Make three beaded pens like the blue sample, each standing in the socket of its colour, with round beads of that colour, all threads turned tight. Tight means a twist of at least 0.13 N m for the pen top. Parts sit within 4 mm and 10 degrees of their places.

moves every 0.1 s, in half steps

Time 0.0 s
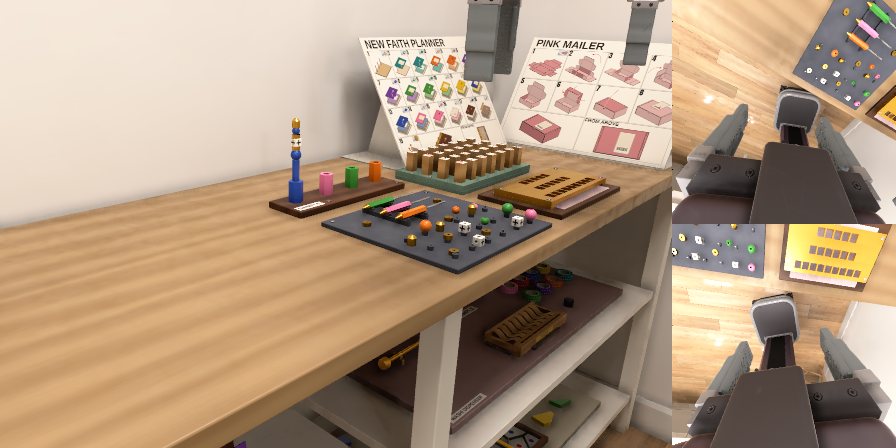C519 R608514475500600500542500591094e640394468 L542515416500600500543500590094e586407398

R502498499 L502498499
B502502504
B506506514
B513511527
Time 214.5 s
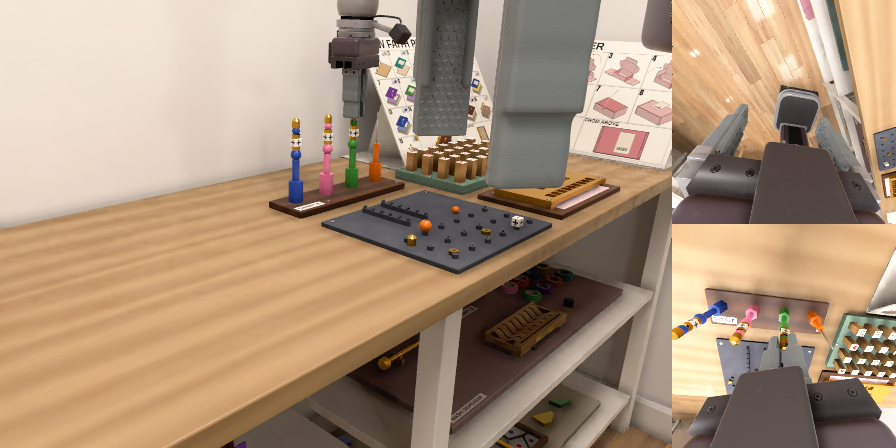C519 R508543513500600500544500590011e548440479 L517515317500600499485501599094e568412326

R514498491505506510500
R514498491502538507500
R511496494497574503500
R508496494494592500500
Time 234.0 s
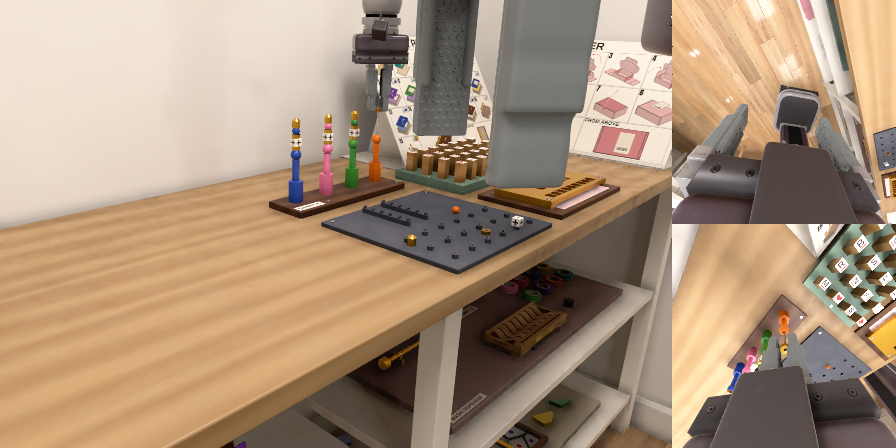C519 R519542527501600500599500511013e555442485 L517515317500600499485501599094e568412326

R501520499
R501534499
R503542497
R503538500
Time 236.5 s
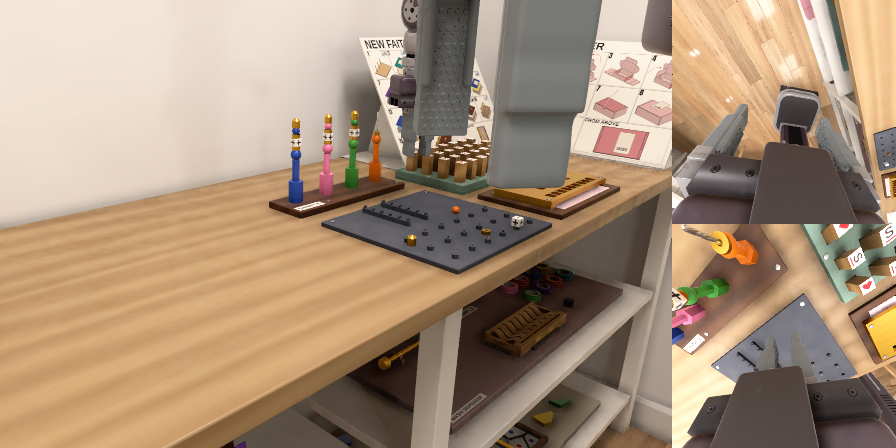C519 R535557501500600500595500532020e558437478 L517515317500600499485501599094e568412327

R570520423500470500500
R571520424499470499500
R571522424499470499500
R571522424500472500500
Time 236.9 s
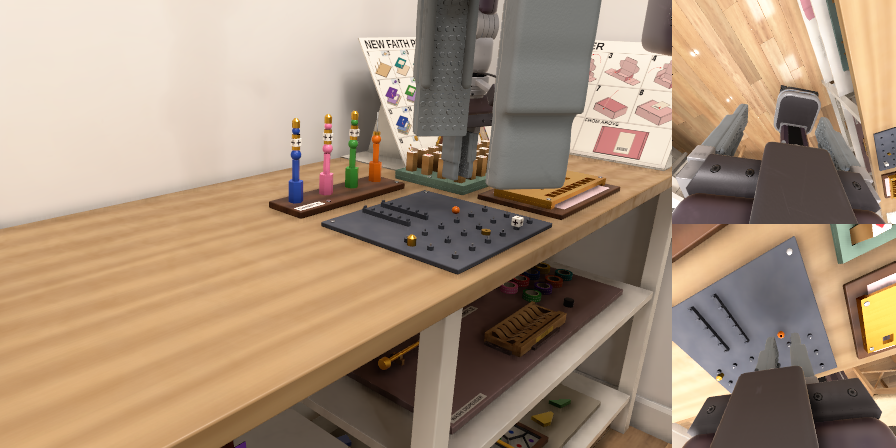C519 R552563483500600500583500555020e561436475 L517515317500600499485501599094e568412327

R570522426500472500500
R567520429500472500500
R562518435500474500500
R546514450499480499500
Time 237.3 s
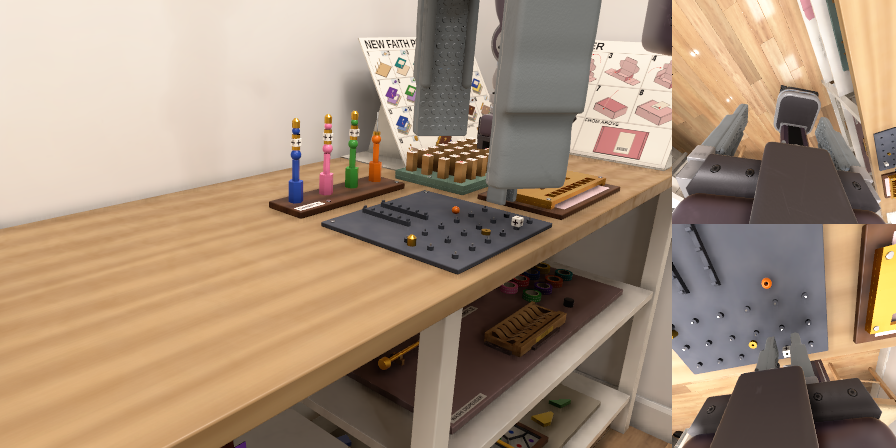C519 R566567468500600500570500572020e563440472 L517515317500600499485501599094e568412327

R531508466499488499500
R518504484500494500500
hold
hold
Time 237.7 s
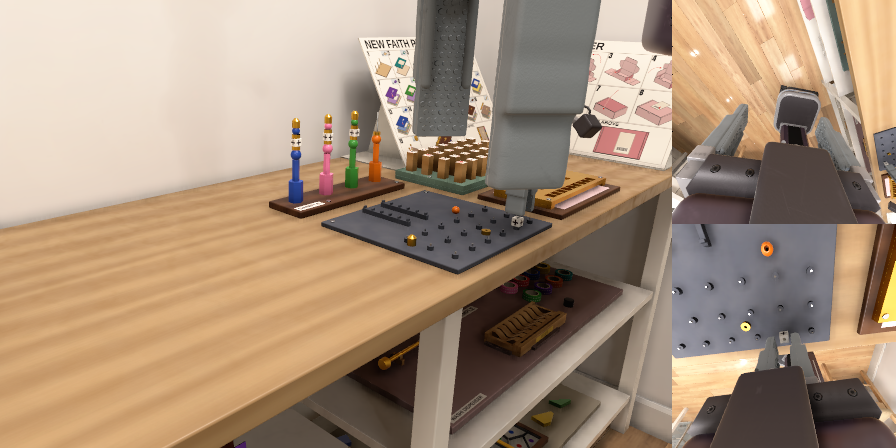C519 R570569464500600500565500576020e563442472 L517515317500600499485501599094e568412327

hold
R500500500500504500500
R500504500500508500500
R503510500500508500500
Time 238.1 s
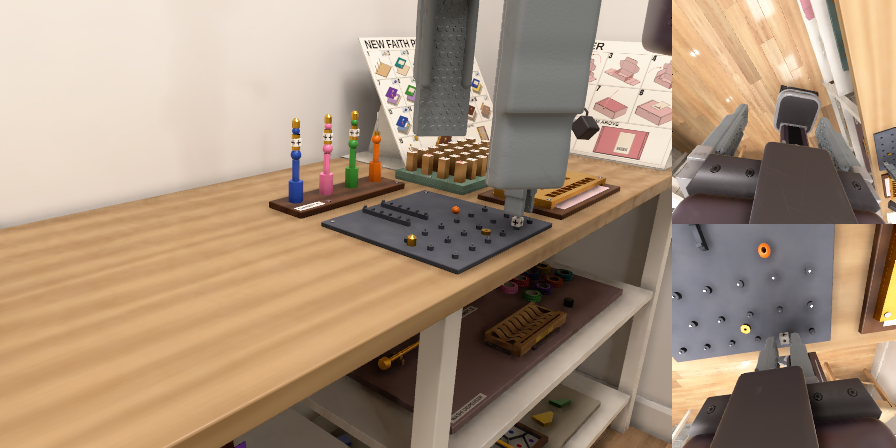C519 R570570464500600500568500573020e563443472 L517515317500600499485501599094e568412327

R503516500
R503518500500502500500
R501516499
R501510499
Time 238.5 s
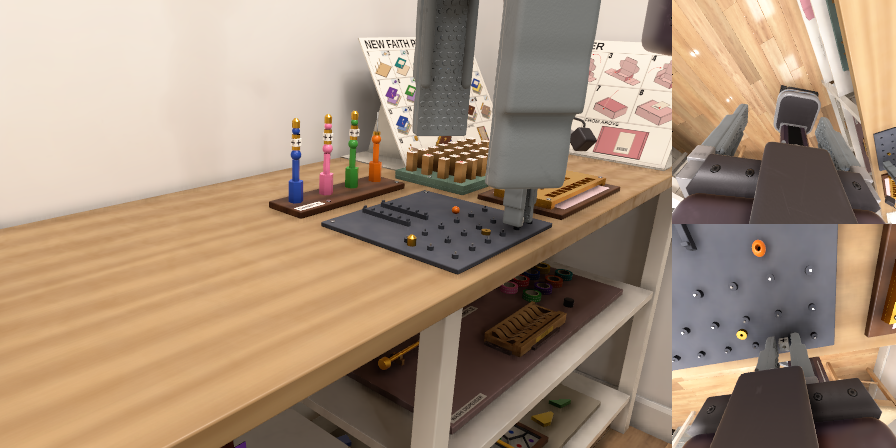C519 R570574464500600500569500572020e562447473 L517515317500600499485501599094e568412327

hold
hold
hold
R503498500500500500490
hold
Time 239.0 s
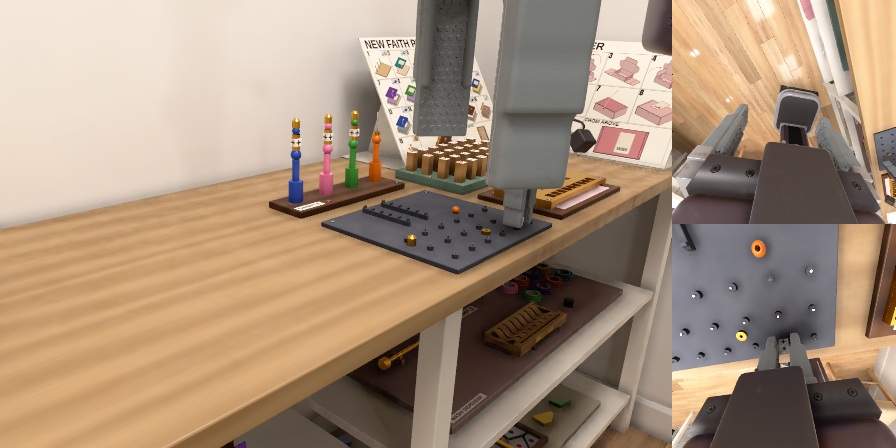C519 R570574464500600500569500572012e562447473 L517515317500600499485501599094e568412327

hold
R501498499
hold
R501498499499500501497
R503498500499500501505
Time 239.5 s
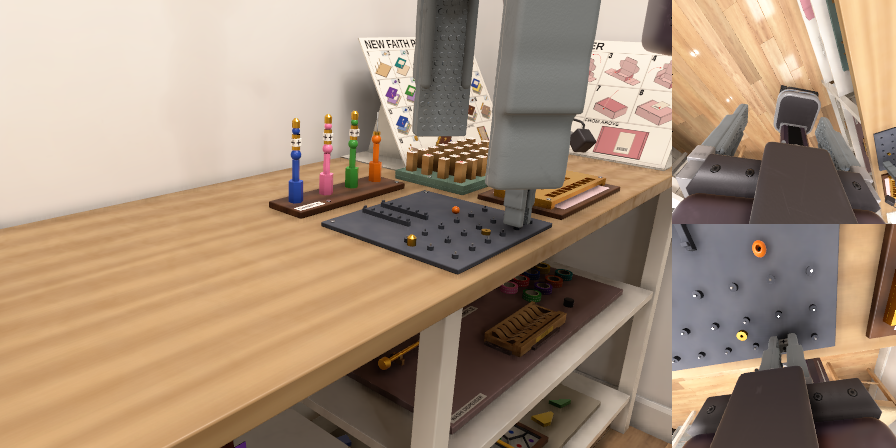C519 R570574464500600499569500572012e562447473 L517515317500600499485501599094e568412327

R503498500
hold
R501490499
R501474499
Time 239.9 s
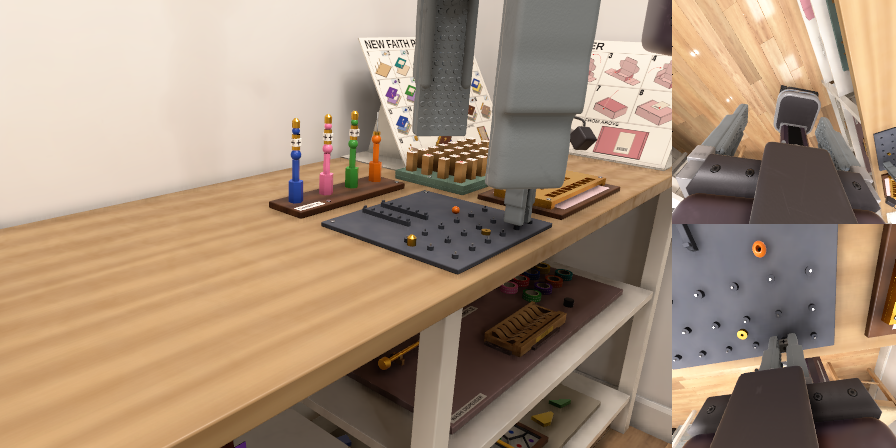C519 R570572464500600499569501572012e562447473 L517515317500600499485501599094e568412327

R496456507
R486440522
R469440540
R453450560
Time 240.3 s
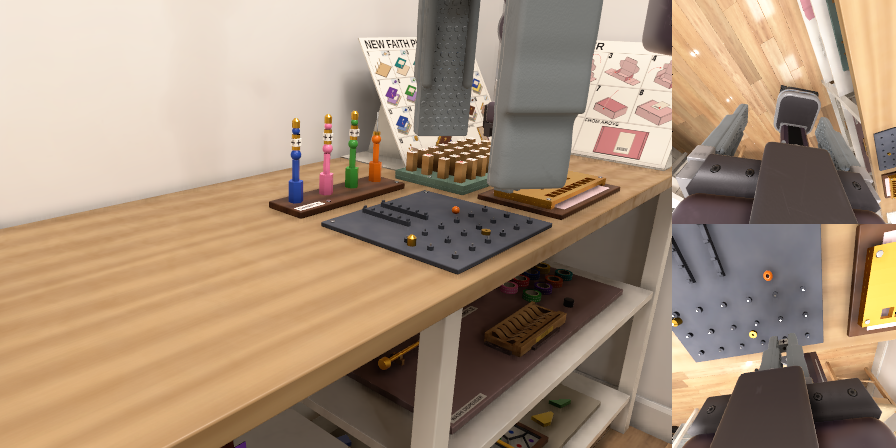C519 R565561470500600499569501572012e564435472 L517515317500600499485501599094e568412327

R444460571e492462515 Le500502500
R441464577501498499500e491472513
R443466575e489476515 Le501504501
R443462572e492480515 Le501504501
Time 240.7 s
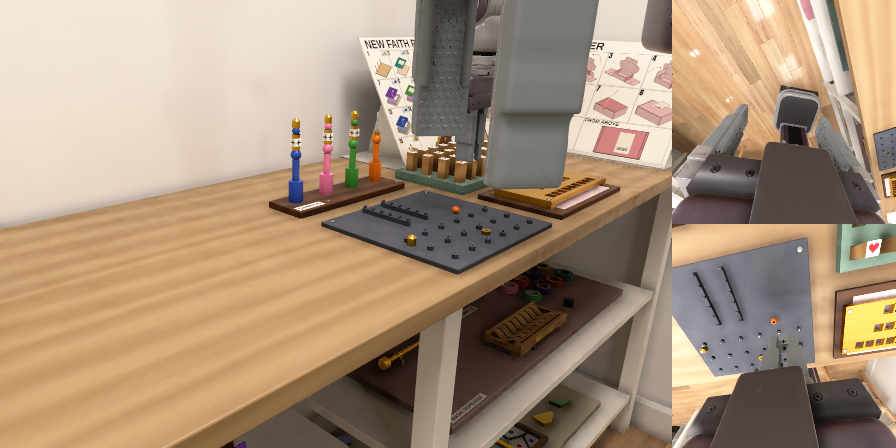C519 R552553487501600500569500573012e563428475 L517515317500600499485501599094e569413327

R443462572
R444464574
R443464575501498501500
R443464572
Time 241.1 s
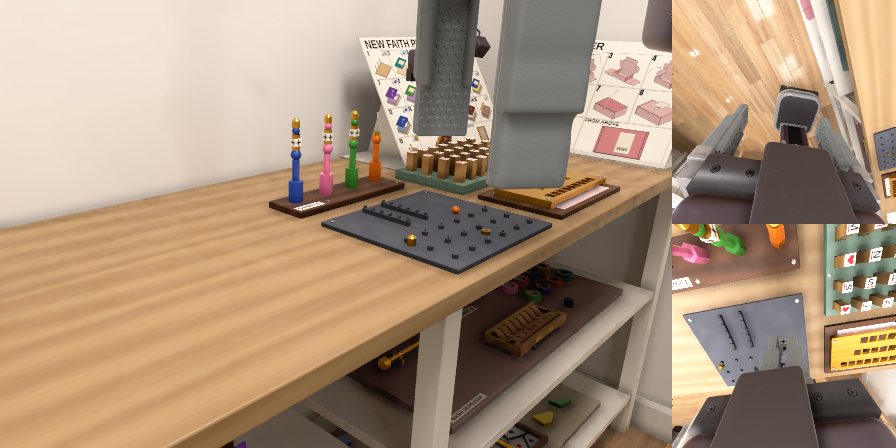C519 R539545503501600500568500573012e561426478 L517515317500600499485501599094e569413327

R443464572
R443464572
R443468569
R441472565
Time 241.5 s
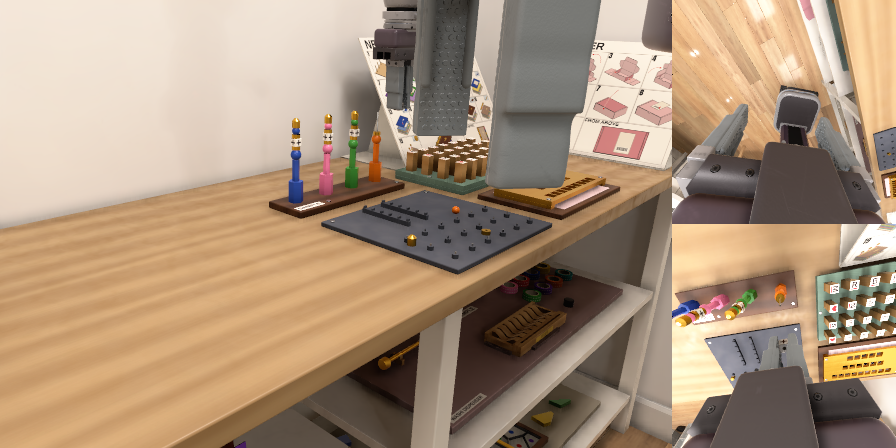C519 R526538519501600500568500573012e558430481 L517515317500600499485501599094e569413327

R449480554501498501500
R465488536
R483492519
R495494506
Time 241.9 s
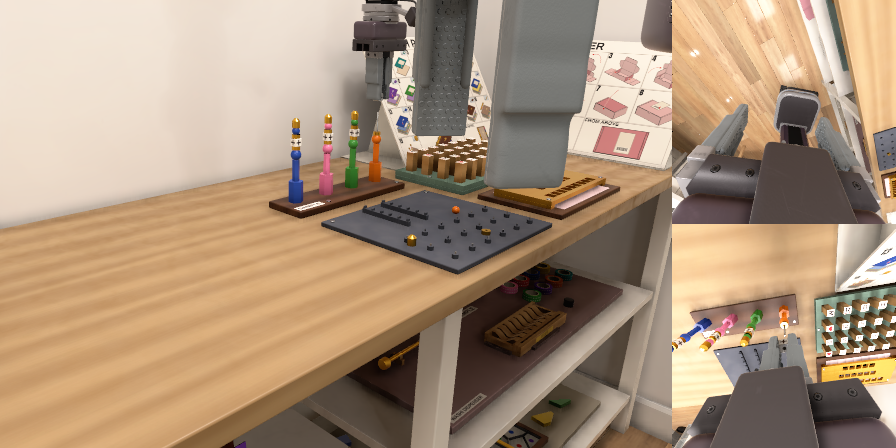C519 R519536526500600500567500574012e555436484 L517515317500600499485501599094e569413327

hold
hold
R501498499
R503504500
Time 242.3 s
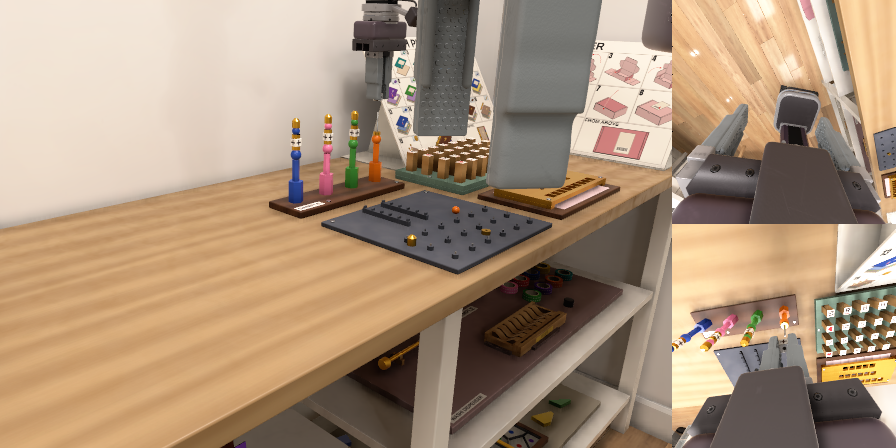C519 R519536526500600500567500574012e555436484 L517515317500600499485501599094e569413327

R504514498
R504520498
R504518498
R504512498
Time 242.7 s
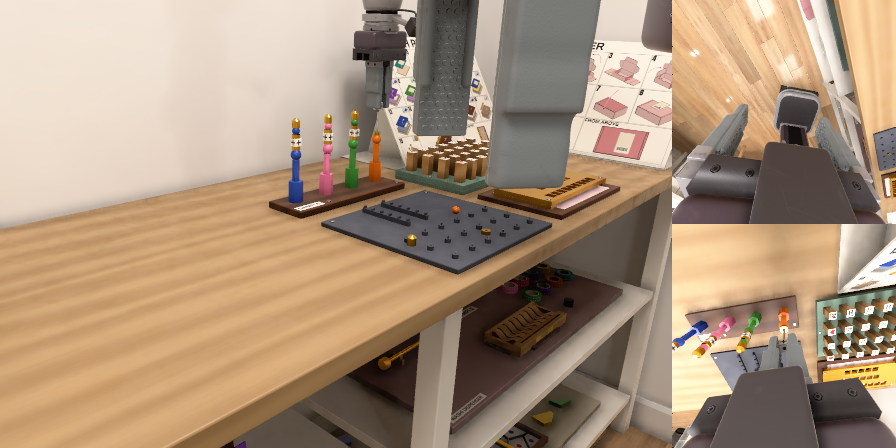C519 R519541526500600500567500574012e555439485 L517515317500600499485501599094e569413327

R503510497
R503518497
R501530499
R503534500
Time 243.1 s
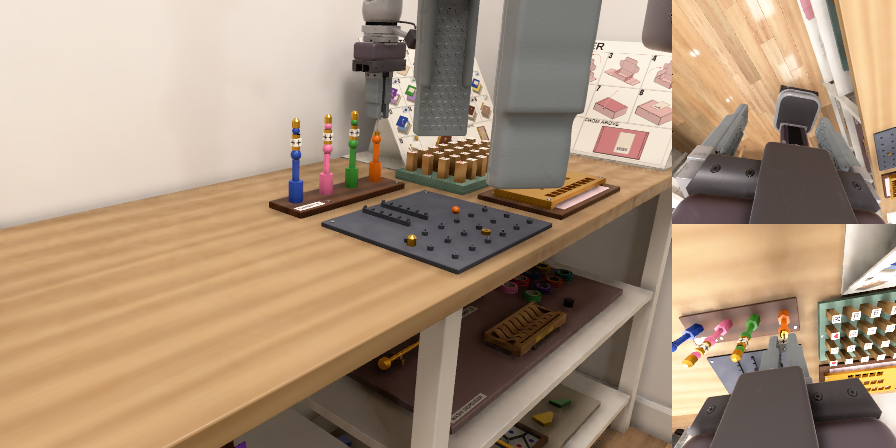C519 R519546526500600500567500574012e554442486 L517515317500600499485501599094e569413327

R503532500
R503522500
hold
hold
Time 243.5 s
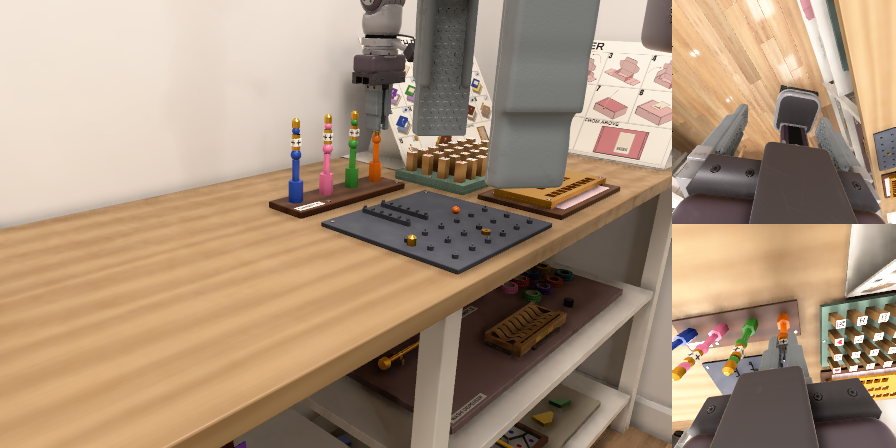C519 R519550526500600500567500574012e554446486 L517515317500600499485501599094e569413327

hold
hold
R501498499500500500510
R501498499500500500507
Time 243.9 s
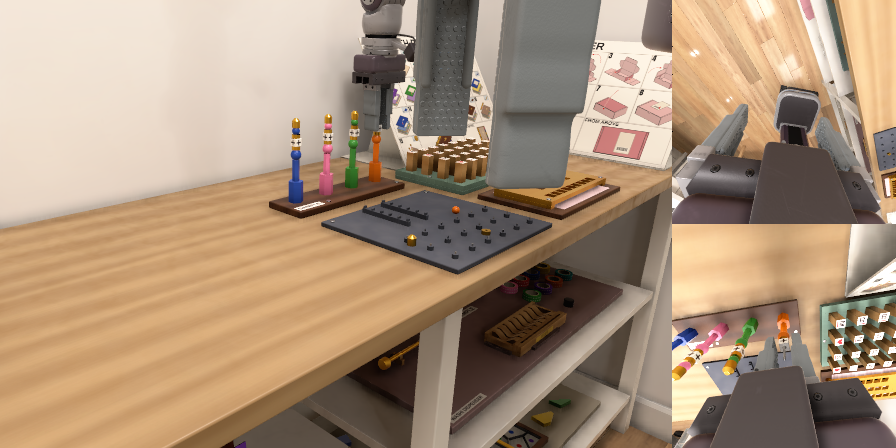C519 R519550526500600500567500574022e554446486 L517515317500600499485501599094e569413327

hold
hold
hold
hold
R515496487
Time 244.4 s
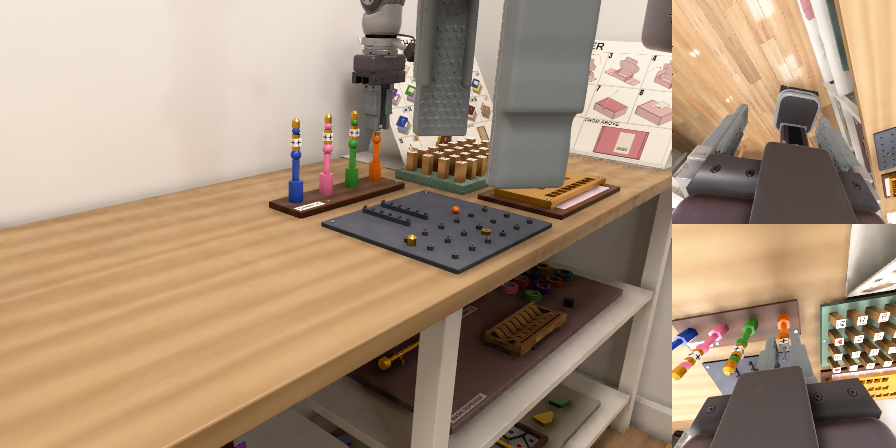C519 R519550526500600500567500574019e554446486 L517515317500600499485501599094e569413327

R528494475
R542494457
R549500439
R550510424500502500500
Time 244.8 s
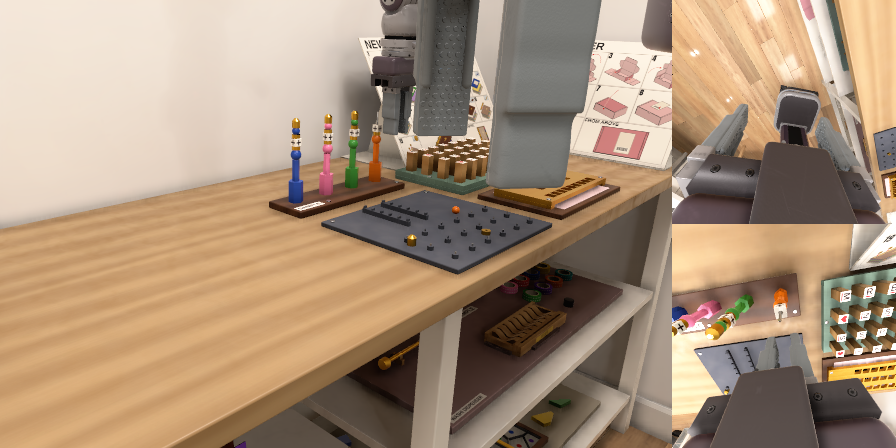C519 R528551515500600501567500574019e556438484 L517515317500600499485501599094e569413327

R547520416
R544526413499504499500
R544526413
R544524413499502501500
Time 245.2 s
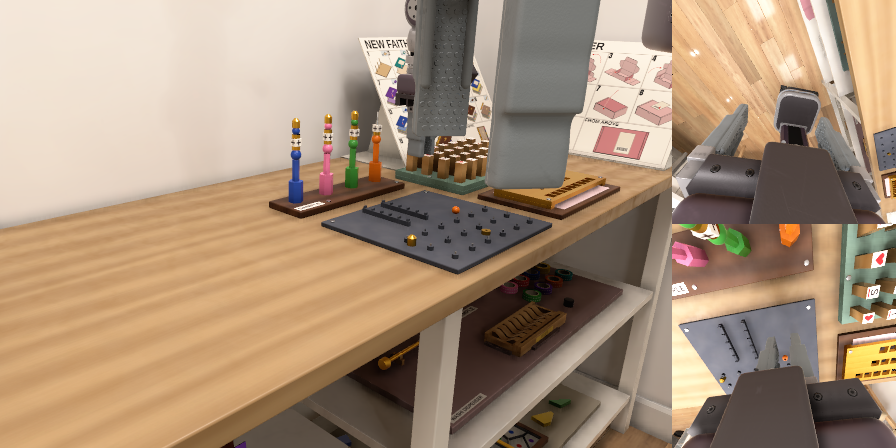C519 R538557497500600500569500572019e556434478 L517515317500600499485501599094e569413327

R545524411499502501500
R547524413500504500500
R545524414
R544526413499502499500
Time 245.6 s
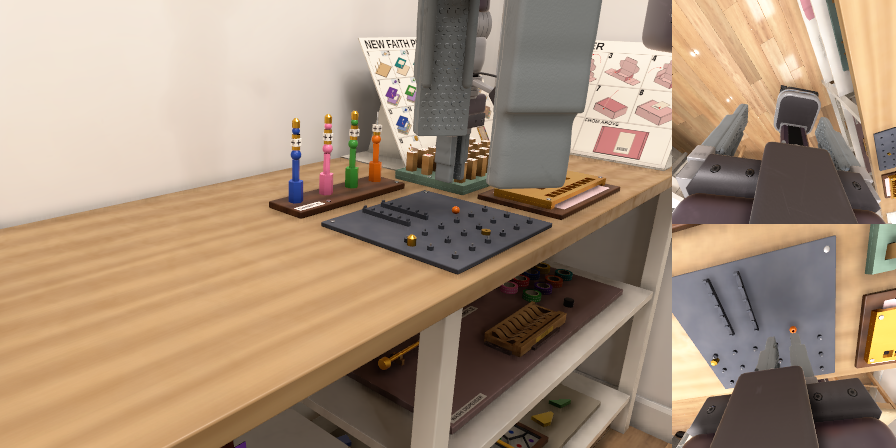C519 R546561480500600501570500571019e555435473 L517515317500600499485501599094e569413327

R544526413499504499500
R541524419
R537520426499502501500
R530514443
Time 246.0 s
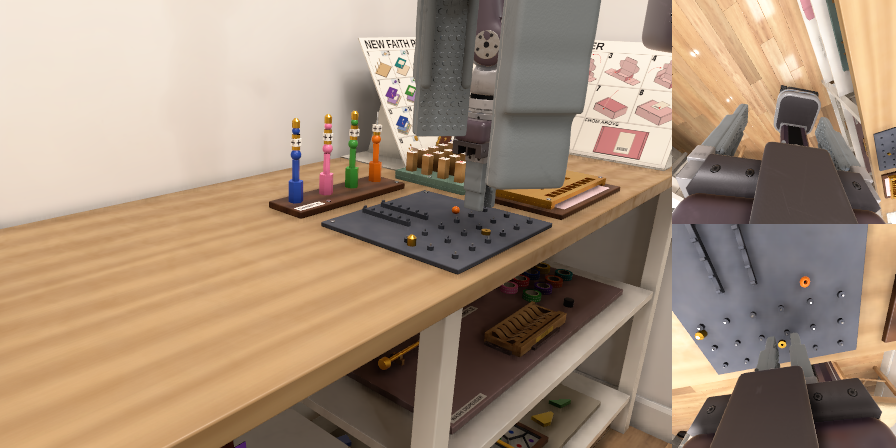C519 R556568461500600500572500569019e551440465 L517515317500600499485501599094e569413327

R519508464
R510504482
hold
hold
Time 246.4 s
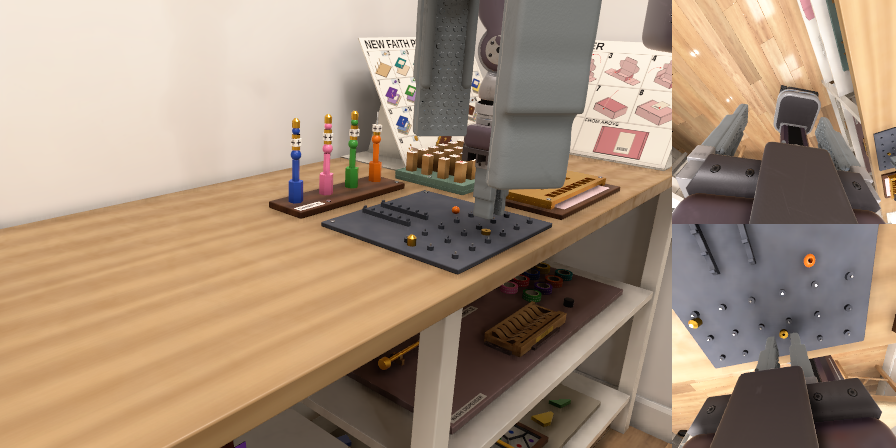C519 R557569457500600500572500569019e550442463 L517515317500600499485501599094e569413327

hold
R500508500
R500520500
R501522499
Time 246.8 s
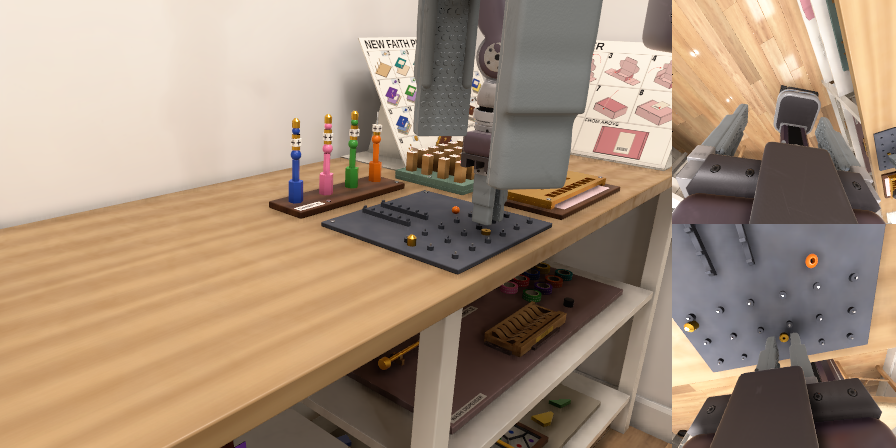C519 R557572458500600499572500569019e549444463 L517515317500600499485501599094e569413327

R501520499
R503518500
R503516500
R500508500
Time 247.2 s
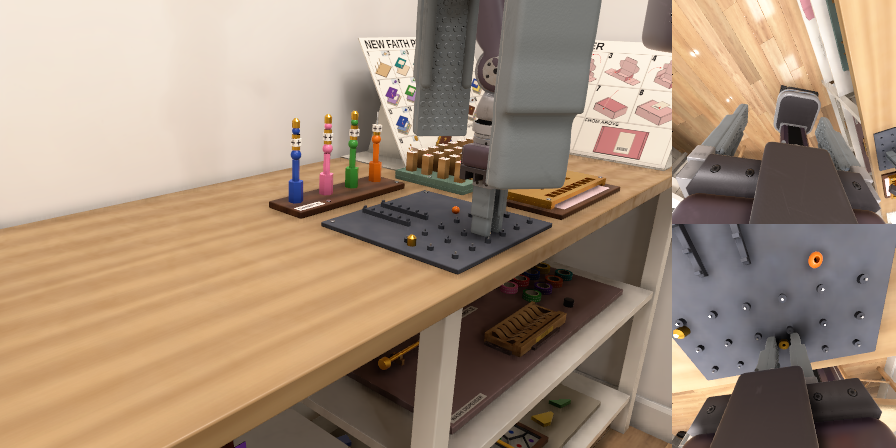C519 R557576458500600499572500569019e549449464 L517515317500600499485501599094e569413327

R501502499
hold
hold
R500498500500502500491
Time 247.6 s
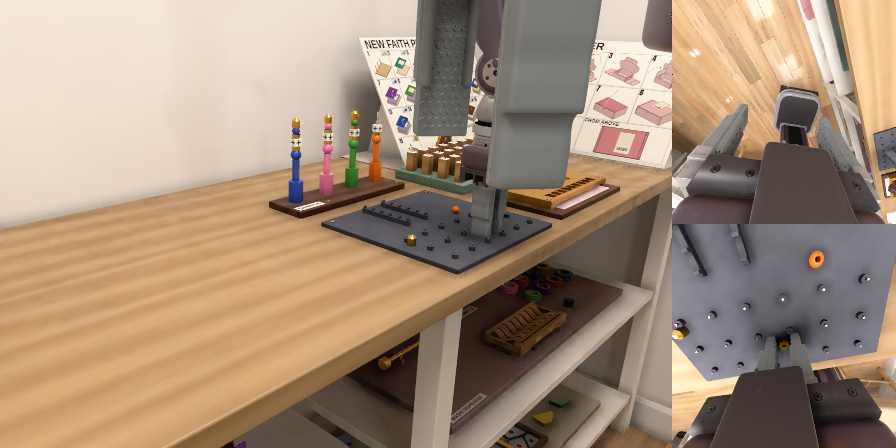C519 R557576458500600500572500569019e548449464 L517515317500600499485501599094e569413327

hold
R503498500
hold
hold
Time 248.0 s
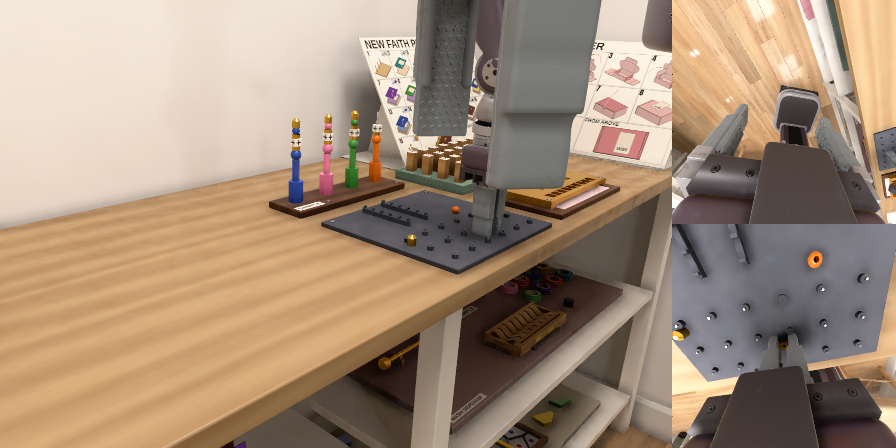C519 R557576458500600499573500569013e549449464 L517515317500600499485501599094e569413327

R501498499501498501497
R501498499501500501506
R501498499500500500500
hold
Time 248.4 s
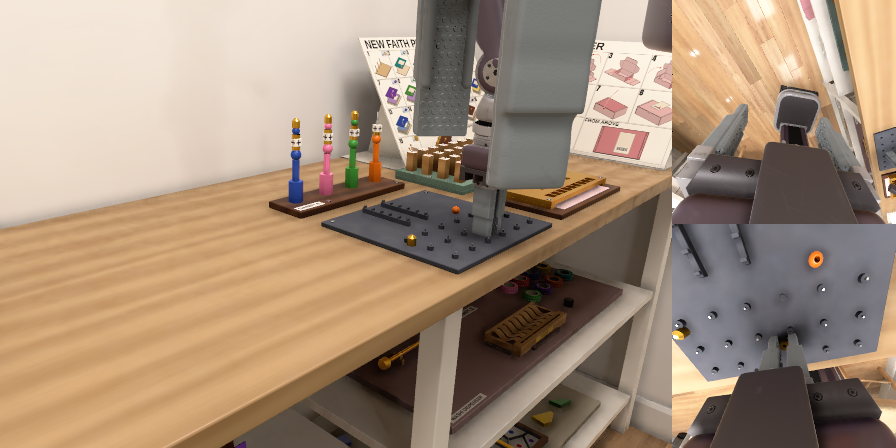C519 R557576458500600500572500569013e548449464 L517515317500600499485501599094e569413327

hold
R503482500
R500464503
R494446516
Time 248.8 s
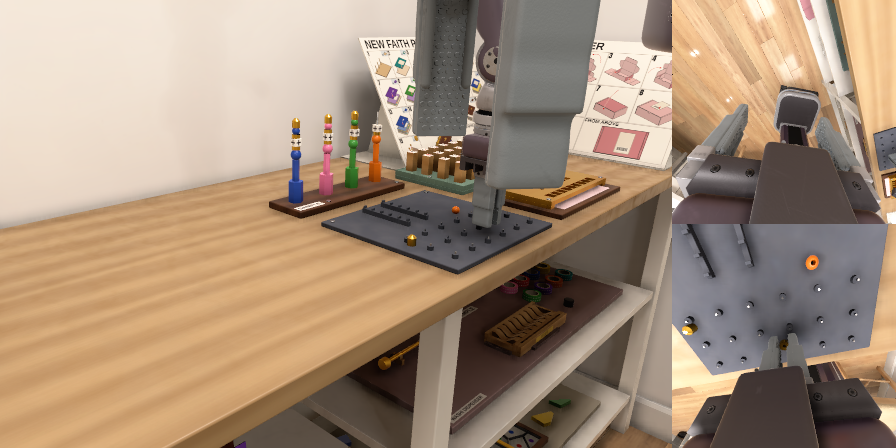C519 R557571458500600500572500569013e549445464 L517515317500600499485501599094e569413327

R486438533
R474444555
R465454574
R462460581
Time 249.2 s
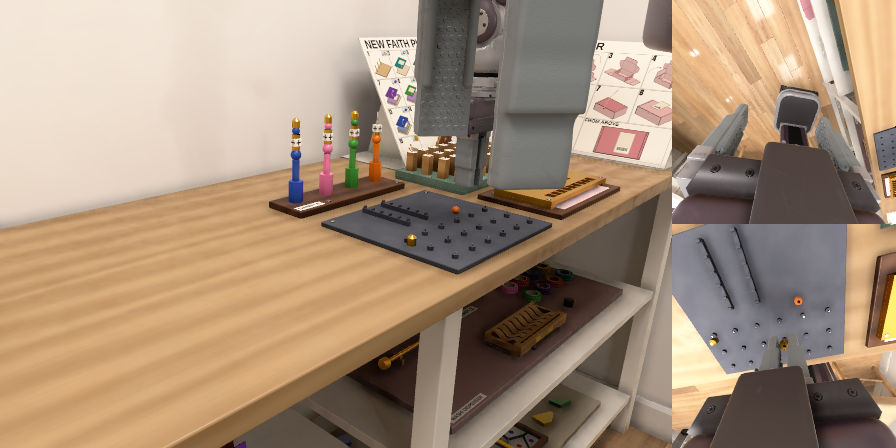C519 R550559471500600500572500569013e554433468 L517515317500600500485500599094e569413327

R460462583
R457460583
R459460581
R460460583
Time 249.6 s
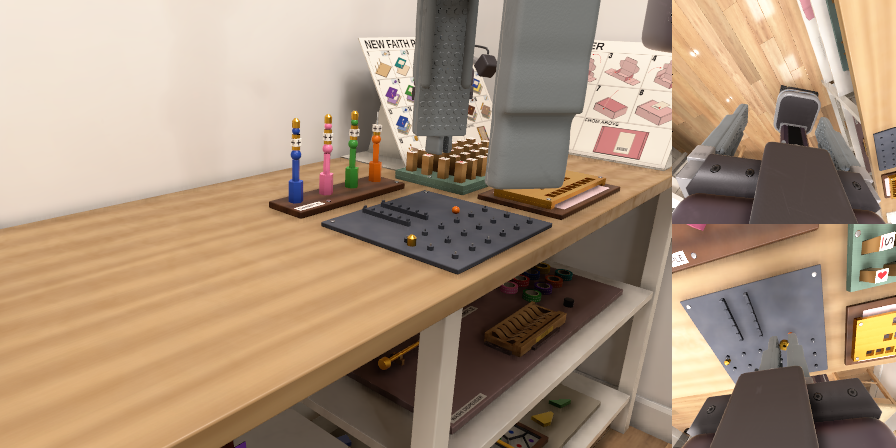C519 R541551490500600499572501569013e557428474 L517515317500600499485501599094e569413327

R463462583
R462462581
R460460583
R459462581
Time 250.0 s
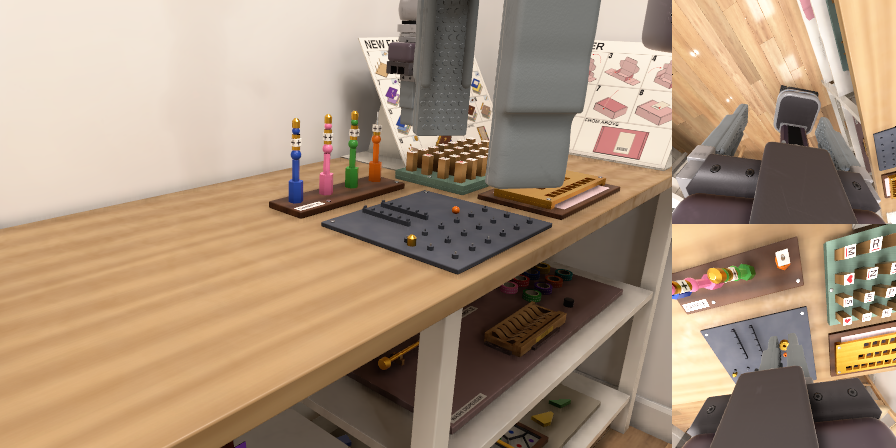C519 R532543508500600499572501569013e558427478 L517515317500600499485501599094e569413327

R456464579
R454468572
R452474565
R461482546
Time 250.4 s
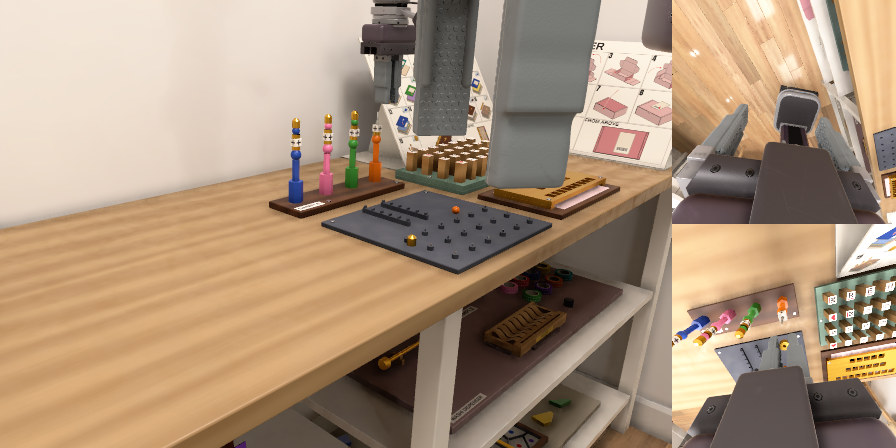C519 R521537523500600499572500569013e556433483 L517515317500600499485501599094e569413327

R472490528
R486494512
hold
hold
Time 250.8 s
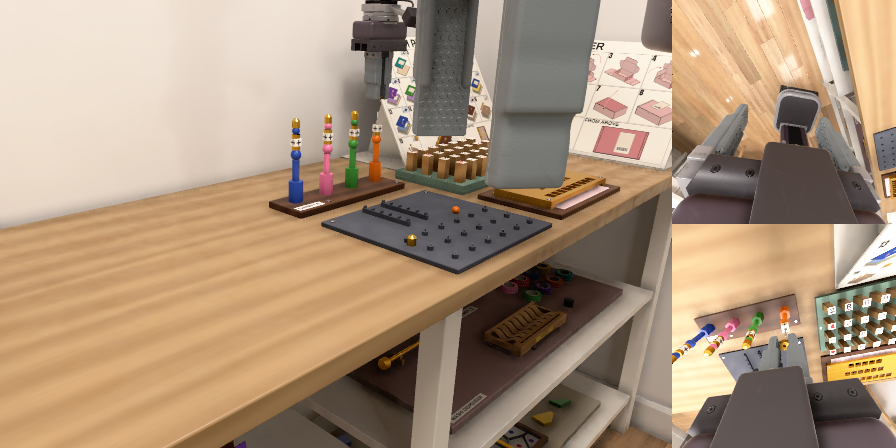C519 R519536526500600500572500569013e555436484 L517515317500600499485501599094e569413327

hold
R504512498
R506524500
R504524501
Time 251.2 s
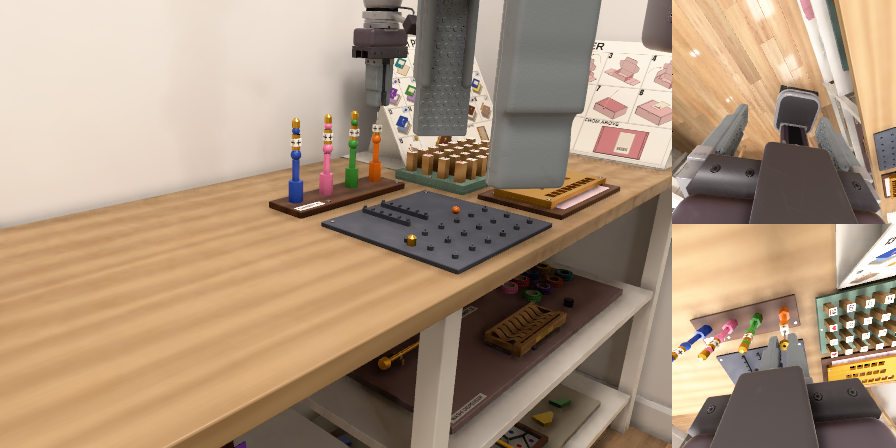C519 R519540526500600500572500569013e555438485 L517515317500600499485501599094e569413327

R503516500
R503516497
R503518497
R503522500
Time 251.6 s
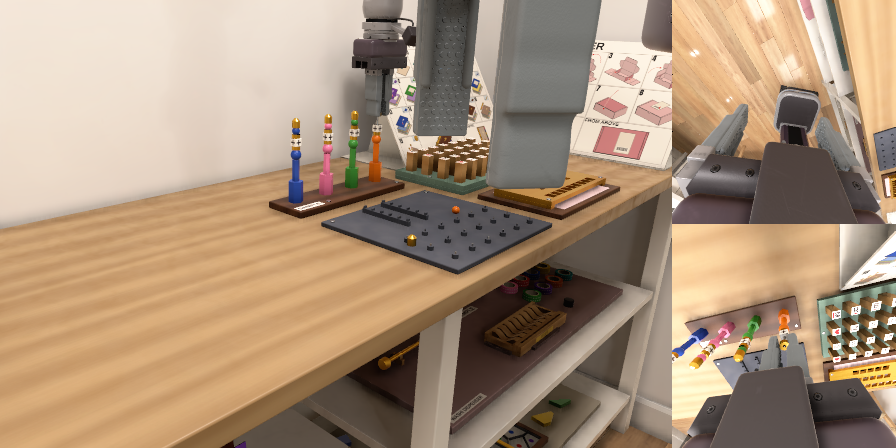C519 R519544526500600500572500569013e554441486 L517515317500600499485501599094e569413327

R503526500
R501518499
hold
hold
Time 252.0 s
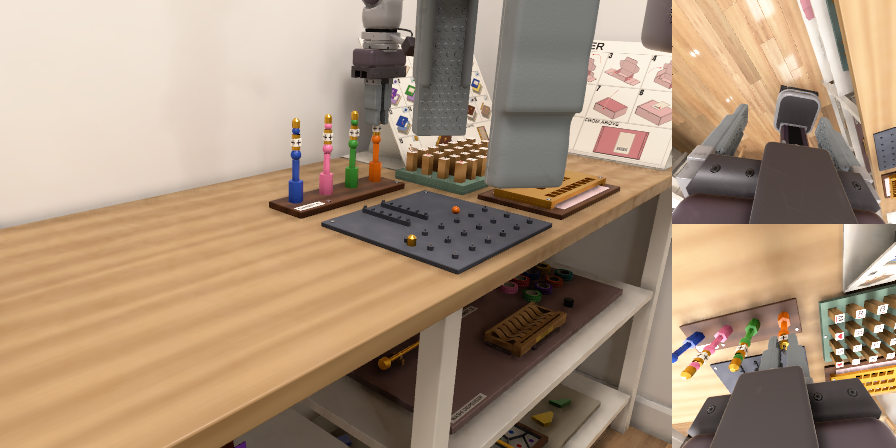C519 R519548526500600500572500569013e554444486 L517515317500600499485501599094e569413327

hold
hold
R504498498500500500510
R504498498500500500507
